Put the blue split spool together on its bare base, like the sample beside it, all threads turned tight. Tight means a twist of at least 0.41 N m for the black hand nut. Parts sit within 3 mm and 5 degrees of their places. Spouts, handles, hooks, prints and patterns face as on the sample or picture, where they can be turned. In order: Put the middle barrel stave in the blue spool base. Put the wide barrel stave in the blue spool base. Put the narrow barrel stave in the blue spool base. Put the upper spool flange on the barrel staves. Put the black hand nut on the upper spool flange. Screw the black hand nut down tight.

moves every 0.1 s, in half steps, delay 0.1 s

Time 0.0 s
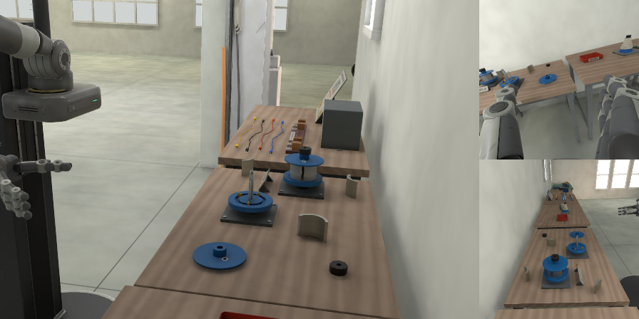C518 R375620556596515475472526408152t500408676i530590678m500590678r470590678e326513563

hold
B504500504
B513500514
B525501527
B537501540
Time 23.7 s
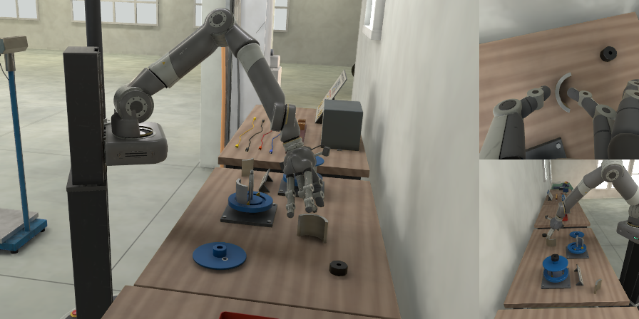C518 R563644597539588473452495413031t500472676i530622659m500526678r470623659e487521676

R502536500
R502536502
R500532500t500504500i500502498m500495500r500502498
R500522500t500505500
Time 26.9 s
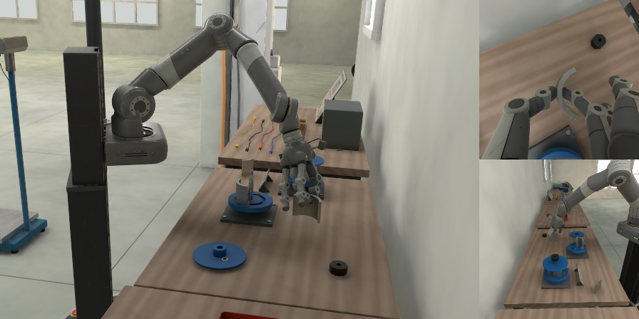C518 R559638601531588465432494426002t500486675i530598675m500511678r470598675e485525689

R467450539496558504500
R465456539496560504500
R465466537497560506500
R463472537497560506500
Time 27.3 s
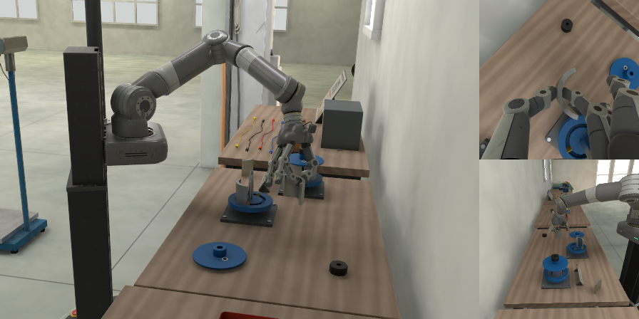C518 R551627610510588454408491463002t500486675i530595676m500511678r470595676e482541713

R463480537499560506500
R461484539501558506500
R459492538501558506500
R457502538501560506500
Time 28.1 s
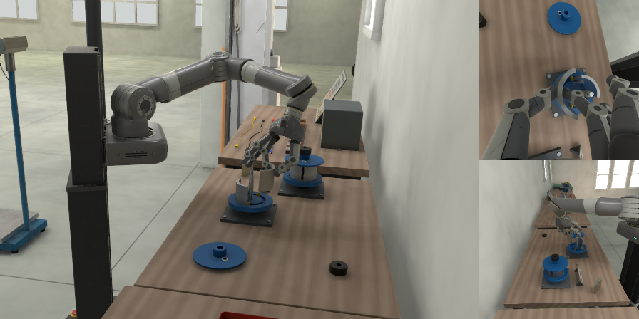C518 R531629627468587463410485541002t500486675i530595676m500511678r470595676e484559722

R486542505
R490528505
R494512504
hold
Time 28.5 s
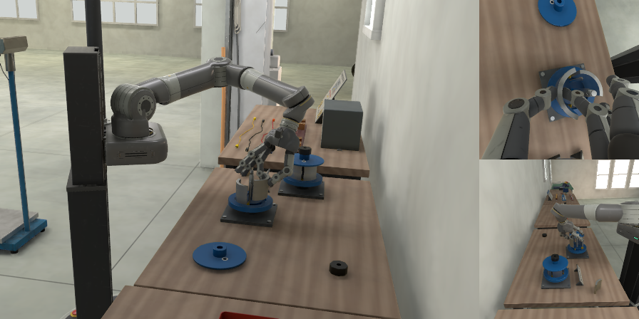C518 R528637628466587464411483543002t500486675i530595676m500511678r470595676e483565724

hold
R500500498
R498502500502502502500
R496506500502504504500
R496508500502504504500
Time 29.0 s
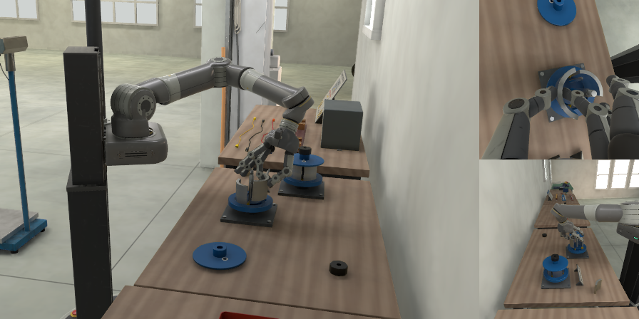C518 R528637628466587465412483544002t500486675i530595676m500511678r470595676e484565723

R498510500
R500510500
R500510500
R500508500
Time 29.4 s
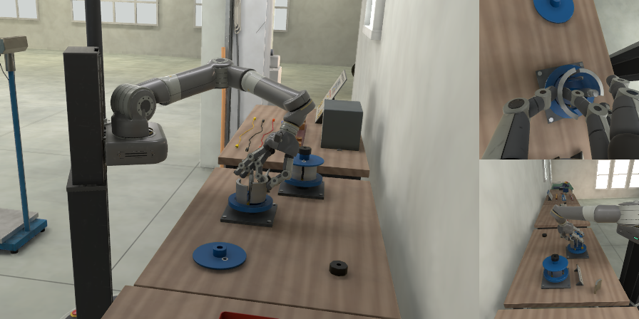C518 R527639629464587466413481545002t500486675i530595676m500511678r470595676e485566722

R500508500
R500510500
R500510500
R500506500
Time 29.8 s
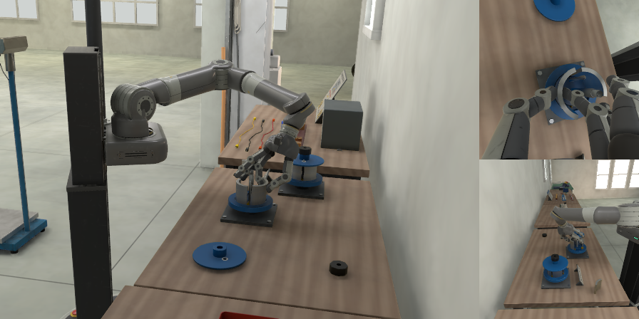C518 R527642629464587466413481545002t500486675i530595676m500511678r470595676e485567723

hold
hold
Rt500511496m500482492
R500502500t500502499m500497499
R500500500t500499500m500501500
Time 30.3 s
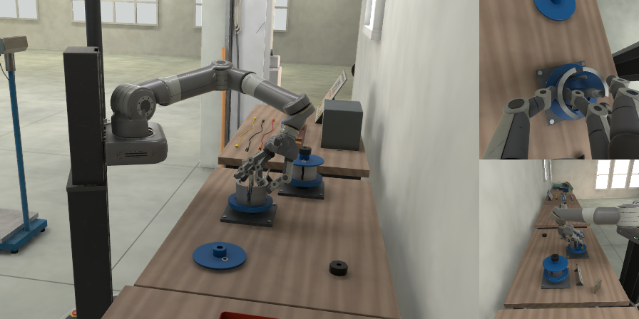C518 R527642628464587466413481545002t500486675i530595676m500511678r470595676e485568723

R502498500t500497500m500502500
R502494500t500496500m500502500
R500488500t500495500i500505497m500505499r500505497
R500484500i500517491m500505499r500516491
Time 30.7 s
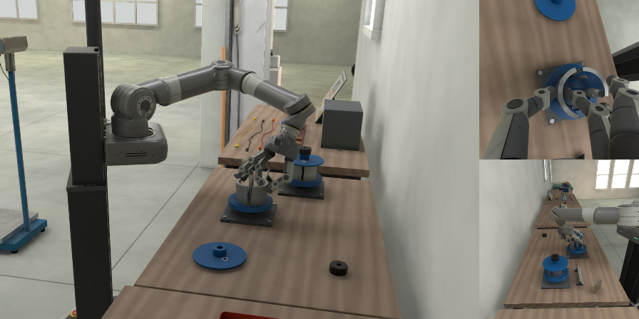C518 R528642628464587466413481545009t500483675i530595676m500515679r470595676e485567722

R500482500i500519489m500504499r500520488
R500480498i500516490m500503500r500517489
R500478498i500507494m500502500r500512492
R500476500i500507495r500508494
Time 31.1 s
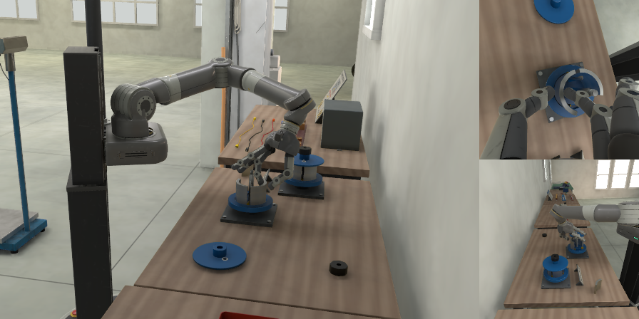C518 R528638628464587466413481545017t500479676i530613667m500519677r470613665e485565722

R502470502t500494500m500505500r500507495
R501462506500498500500t500492500i500506495m500505500r500505496
R501458516504494498500i500505496
R508472542515480489500i500505496
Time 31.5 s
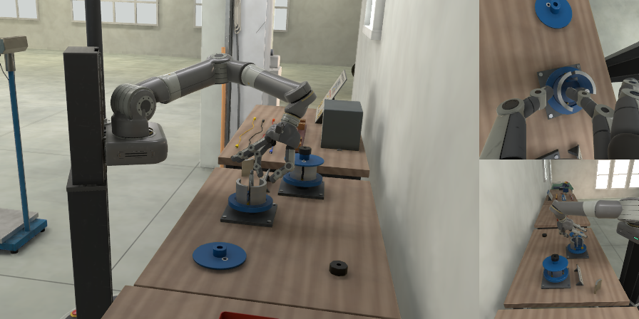C518 R528631629464587466412481544025t500475676i530617664m500524678r470624658e484560722

R516492565526464480500t500499500i500505496
R519500577528456476500i500505495e434442530
R519502579526454474500
R517502579524452474500i500504496
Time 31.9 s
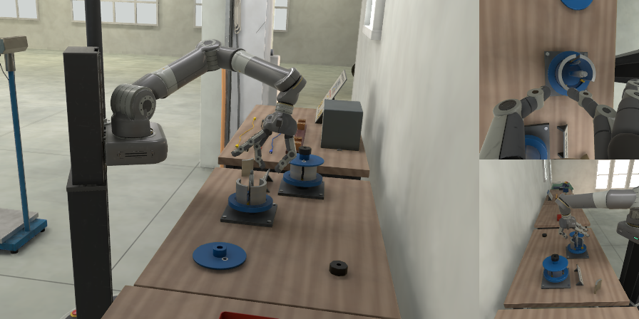C518 R531628642483595475403488519031t500472676i530621660m500526678r470624657e473548727

R513500579520452474500i500503497
R511500579516450473500i500503497
R509498580512448473500
R503496580508448473500i500503497
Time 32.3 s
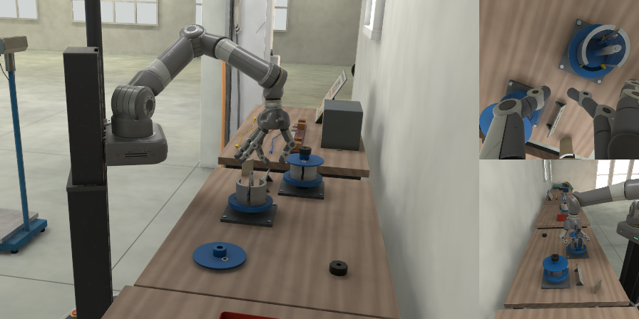C518 R535628660510599489402508481031t500472676i530620662m500526678r470624657e456535731

R501496580506448473500i500503497
R497496579502448474500i500503497
R492496577498446476500i500503497
R488498577494446476500e435472495
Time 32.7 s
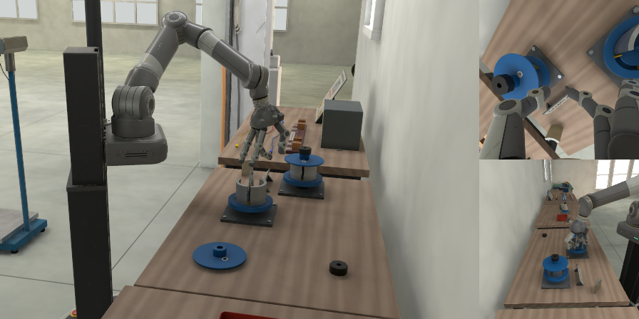C518 R536627678532595501422528444031t500472676i530617664m500526678r470624657e440525730

R486500575490448477500i500505496
R482502574488448477500
R476502572486448477500i500506495
R472506567482448479500i500505496
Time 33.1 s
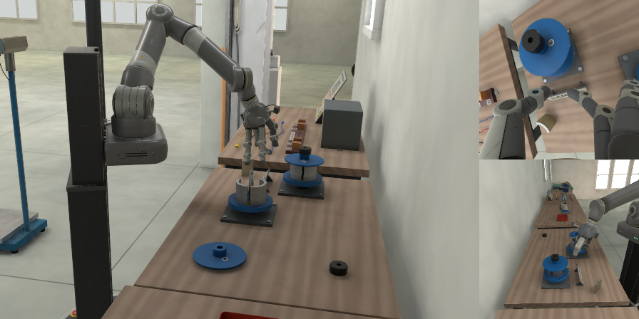C518 R534627695546588511457533416031t500472676i530619662m500526678r470624657e426519729

R470510567479446484500i500504496
R467516565477448486500
R463520561475448486500
R459526560475448490500
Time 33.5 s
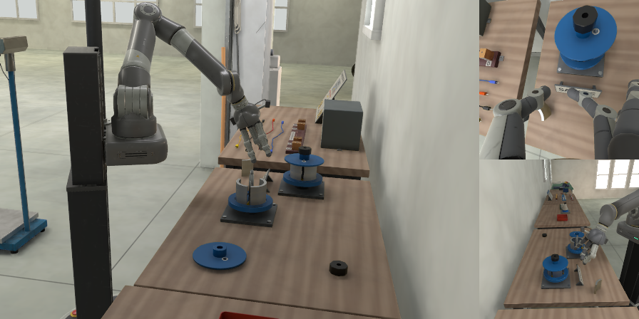C518 R527629710552584517498521402031t500472676i530623658m500526678r470624657e413520731

R457534556473448494500
R458542548476452496500e466534523
R461544541480460498500
R474540530486474499500
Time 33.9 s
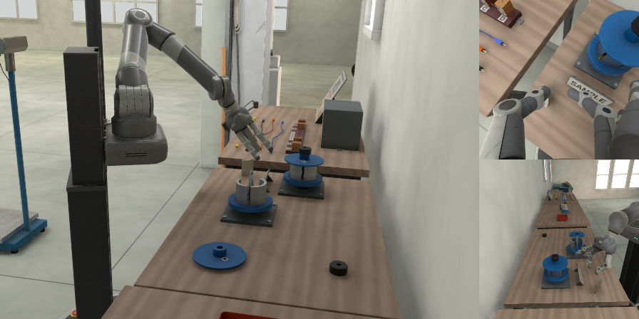C518 R518637723549584520537501407031t500472676i530624657m500526678r470624657e404526735

R488530519494488501500
R495516508
hold
hold
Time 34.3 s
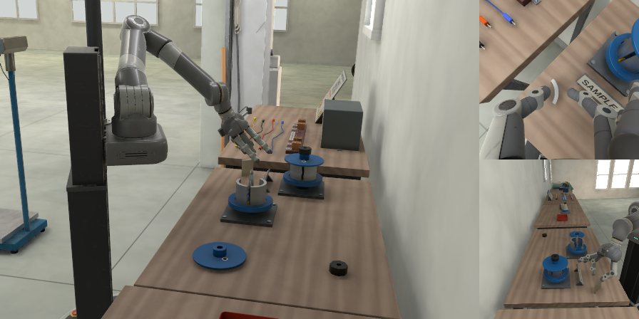C518 R514644728547586520548494413031t500472676i530624657m500526678r470624657e401531738

hold
R500506500
R500516500
R500526500500498500500
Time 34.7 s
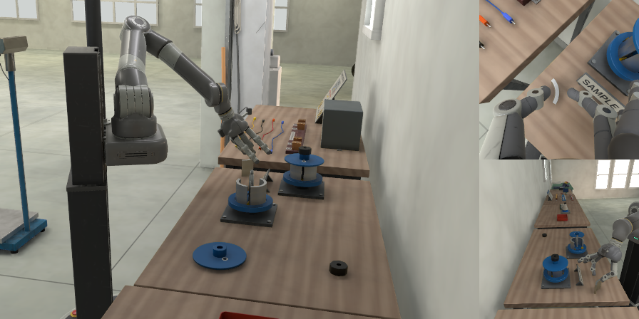C518 R514645728547586521548495412031t500472676i530624657m500526678r470624657e402532738

R498532500
R498532498
R498530498t500504500m500497500
R500522500m500496500
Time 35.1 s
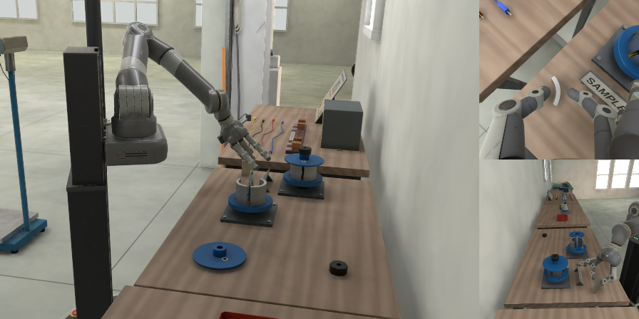C518 R514651728547586521549494413030t500472676i530624657m500526678r470624657e403537742

R500512500t500504500m500496500
Rt500504500m500496500
Rt500504499i500499501m500494498r500499501
R500500500t500502500i500501500m500498500r500501500
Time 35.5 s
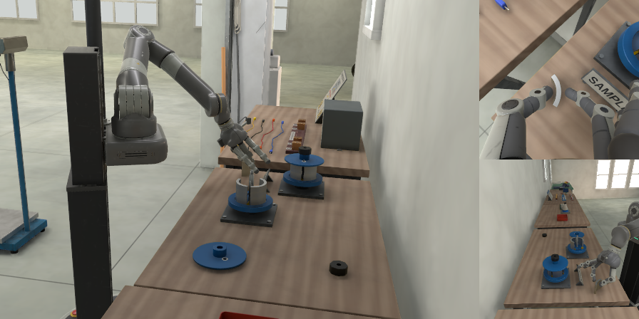C518 R513654728547586521549495413021t500477675i530624657m500521678r470624657e404541744

Rt500504501m500497501
hold
Rt500504500m500496500
Rt500505500m500495500
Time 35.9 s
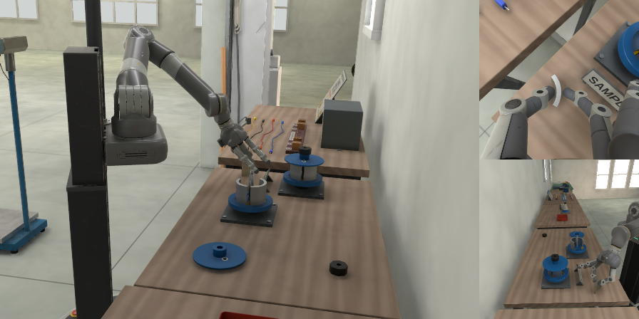C518 R513654728547586521549495413014t500480676i530623658m500517678r470624658e404541744

Rt500506500m500495500
Rt500505500m500495500
Rt500501499m500498499
Rt500507497i500499500m500488495r500499501
